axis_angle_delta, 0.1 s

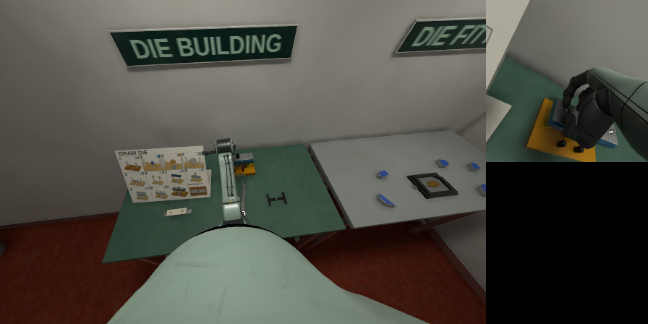R 709 27 114, 1 1 -100, 99 -13 1, 0, tips 13 42 129, 31 69 131, 8 53 86, -14 50 77. Base. Head -6 52. Camera 105 -7 846, 61 -6 -79, -10 -99 0

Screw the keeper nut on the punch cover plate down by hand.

position: 0.0 0.0 -0.1; rotation: -0.06 0.50 -0.87 0.1; thumb: 0.8 0.3 -0.2; index: -0.5 -0.3 -0.2; middle: 0.0 0.0 0.0; ring: 0.0 0.0 -0.1
